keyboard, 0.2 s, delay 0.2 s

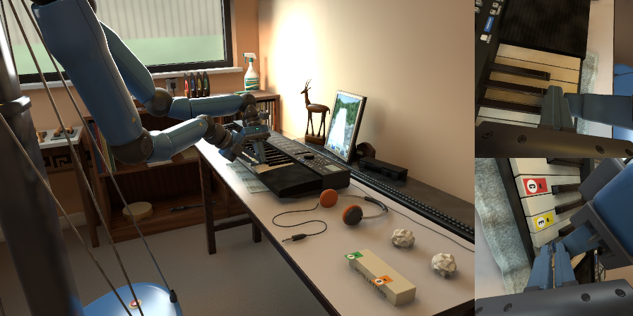R 37 394 1084, 71 65 26, 61 -76 23, 10. L 67 396 1091, 20 82 -54, -94 0 -34, 0. Base. Camera 462, -2 33 94, 100 5 0

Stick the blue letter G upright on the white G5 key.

R> a4 f1 s2 x3 L> d1 f1
